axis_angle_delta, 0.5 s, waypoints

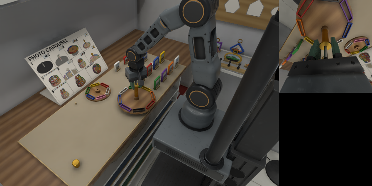R 392 -11 142, 2 2 -100, 56 83 3, 31. Base. Camera -9 590 770, 39 -61 -69, -85 -53 -1

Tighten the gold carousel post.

position: -0.1 0.0 0.0; rotation: -0.01 0.01 -1.00 29.6; gripper: 2.7
